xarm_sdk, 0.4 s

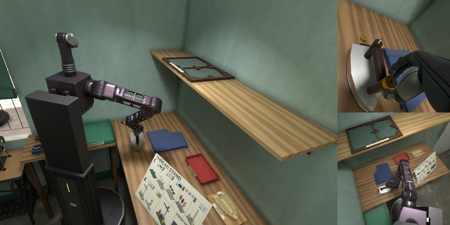R 298 -288 143, 0 0 -100, 96 -26 0, 30, tips 12 18 104, 20 60 105, 6 61 105, -8 34 55, -18 33 50. Base. Camera -794 -709 1048, 84 15 -51, 22 -97 8
arm.set_servo_cartesian([298.3, -287.8, 143.0, -179.7, 0.1, 74.7])
arm.set_gripper_position(315)
arm.move_thumb(12.3, 18.2, 104.1)
arm.move_index(20.3, 60.5, 105.5)
arm.move_middle(5.7, 60.7, 105.3)
arm.move_ring(-8.1, 33.5, 55.4)
arm.move_little(-17.5, 33.2, 50.1)
base.move(0.0, 0.0, 0.0)

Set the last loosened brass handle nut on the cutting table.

arm.set_servo_cartesian([298.8, -288.0, 142.6, -179.9, 0.2, 74.8])
arm.set_gripper_position(254)
arm.move_thumb(12.3, 22.2, 104.1)
arm.move_index(20.3, 54.5, 105.5)
arm.move_middle(5.7, 55.7, 105.3)
arm.move_ring(-8.2, 33.5, 55.3)
arm.move_little(-17.8, 33.2, 49.8)
base.move(0.0, 0.1, 0.0)
